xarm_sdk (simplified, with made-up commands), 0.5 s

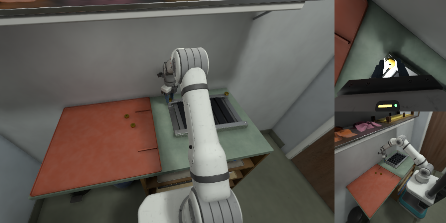R 707 -17 871, -1 0 -100, 63 -77 0, 35. Base. Camera 2 135 1519, 67 -13 -73, -19 -98 0
arm.set_servo_cartesian([707.1, -16.6, 870.5, -179.9, 0.3, 39.3])
arm.set_gripper_position(274)
base.move(0.0, 0.0, 0.0)

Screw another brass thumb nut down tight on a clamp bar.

arm.set_servo_cartesian([705.2, -7.5, 888.1, -180.1, 0.1, 39.2])
arm.set_gripper_position(279)
base.move(0.1, 0.0, 0.0)
